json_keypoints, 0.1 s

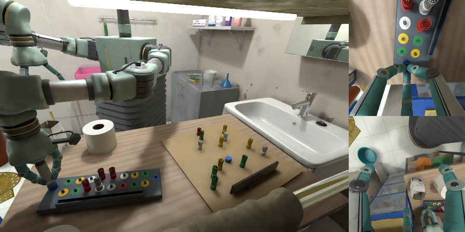R 449 -82 202, 0 0 -100, 0 100 0, 142, tips 0 -82 147, 71 41 147, -71 41 147. L 642 182 55, 0 0 -100, 35 94 0, 2, tips 0 9 146, 8 -5 146, -8 -4 147. Base. Camera 784 590 413, -81 -32 -48, -38 92 3
{"right": {"points": [448.9, -81.6, 321.9, 448.7, -162.8, 202.0, 448.8, -0.7, 201.8], "thumb": [0.0, -81.8, 146.7], "index": [70.7, 40.8, 146.7], "middle": [-70.7, 40.8, 146.7]}, "left": {"points": [642.1, 181.7, 175.2, 645.8, 192.5, 55.2, 638.1, 171.6, 55.2], "thumb": [0.0, 9.3, 146.2], "index": [7.7, -4.7, 146.5], "middle": [-8.0, -4.5, 146.9]}, "base": [0.0, 0.0, 0.000]}

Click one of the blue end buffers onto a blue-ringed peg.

{"right": {"points": [449.0, -81.7, 321.8, 448.8, -162.8, 201.9, 448.9, -0.7, 201.8]}, "left": {"points": [641.9, 181.4, 166.5, 645.8, 192.2, 46.5, 637.9, 171.2, 46.4], "thumb": [0.0, 9.1, 146.2], "index": [7.8, -5.0, 146.6], "middle": [-7.9, -4.7, 146.8]}, "base": [-0.1, 0.0, 0.000]}
